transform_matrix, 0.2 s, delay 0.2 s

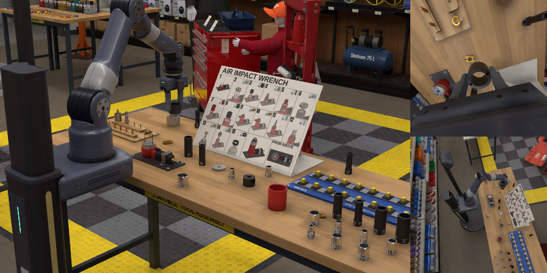R 553 113 153, 1 0 -100, 100 -5 1, 50. Base. Camera -1069 -1582 833, 69 65 -33, 69 -73 0
matrix: 0.051 0.999 0.007 0.553 0.999 -0.051 0.000 0.113 0.001 0.007 -1.000 0.153; gripper: 0.050
base: 0.000 0.000 0.000

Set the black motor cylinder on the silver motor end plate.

matrix: -0.639 0.769 0.002 0.460 0.769 0.639 -0.003 0.083 -0.004 -0.001 -1.000 0.160; gripper: 0.040
